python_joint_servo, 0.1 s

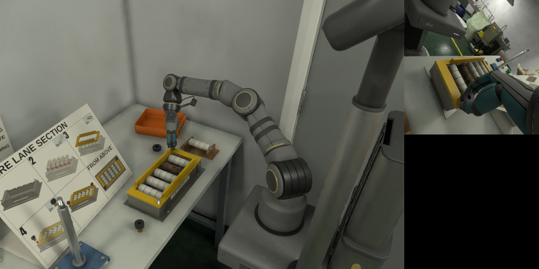R joints 44 64 53 53 -14 97 -117, 512 -97 852, 1 0 -100, -39 92 0, 22, tips 15 22 105, 20 56 106, 6 56 105. Torso joints 448. Base. Camera -45 705 1582, 39 -72 -58, -87 -49 3
arm.servo_j([0.761, 1.110, 0.927, 0.925, -0.236, 1.695, -2.042])
arm.gripper.move(0.022)
arm.move_thumb(0.015, 0.022, 0.105)
arm.move_index(0.020, 0.056, 0.106)
arm.move_middle(0.006, 0.056, 0.105)
torso.move(0.448)
base.move(0.000, 0.000, 0.000)

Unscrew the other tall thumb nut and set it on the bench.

arm.servo_j([0.682, 1.160, 0.914, 0.803, -0.288, 1.818, -2.151])
arm.gripper.move(0.007)
arm.move_thumb(0.013, 0.042, 0.098)
arm.move_index(0.019, 0.048, 0.103)
arm.move_middle(0.005, 0.047, 0.102)
